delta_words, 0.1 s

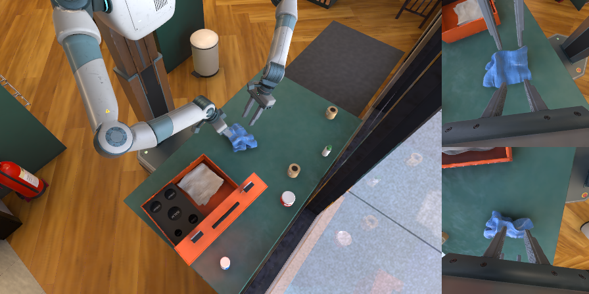R 13 1016 664, 34 92 21, -53 0 85, 45. L 116 1017 726, -33 92 -22, -53 1 85, 45. Base. Camera 1103, -1 87 49, 100 1 0

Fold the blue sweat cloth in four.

R left 7 up 4 away 6 tipaway 0 L left 3 up 4 away 10 tipaway 1 B500500500
